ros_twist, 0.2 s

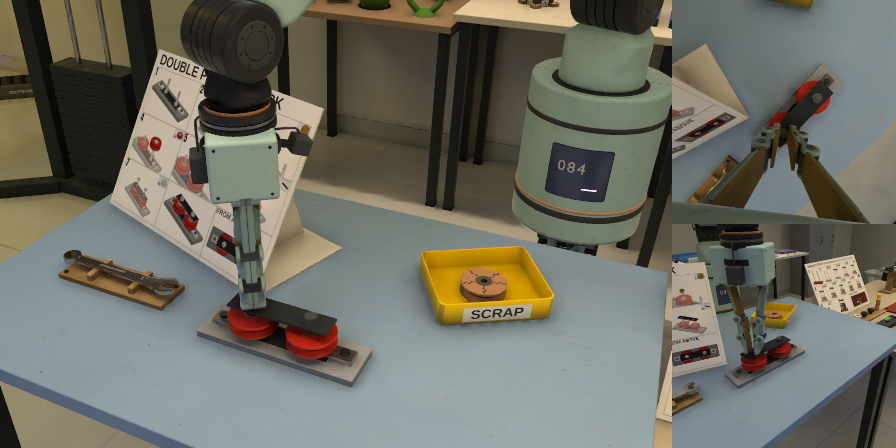R 898 -340 86, 0 0 -100, 82 57 0, 15. Camera 1529 75 635, -78 -36 -52, -42 91 0

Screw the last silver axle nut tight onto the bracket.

twist: {linear: {x: -0.002, y: -0.002, z: 0.000}, angular: {x: 0.00, y: 0.00, z: -1.53}}
gripper: {position: 0.000}
